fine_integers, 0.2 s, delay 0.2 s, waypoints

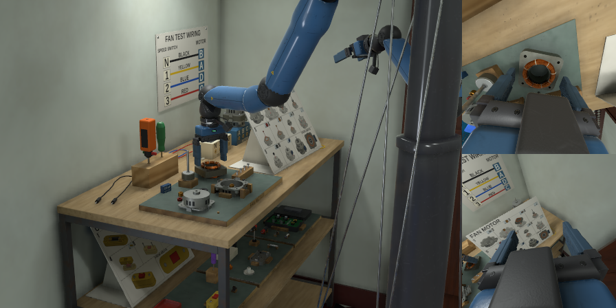R 496 -214 403, 91 0 -42, -1 -100 0, 94. L 567 308 77, -1 0 -100, 8 -100 0, 94. Base. Camera -1265 1230 713, 84 -46 -29, -48 -88 0
49571,-21446,40316,26450,-89,16931,9400,56726,30840,7742,31373,1251,-94,9400,0,0,0

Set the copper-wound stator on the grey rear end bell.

49523,-21435,40370,26552,-4,16767,9400,56764,30852,5300,31374,1249,-70,9400,-1,24,-4
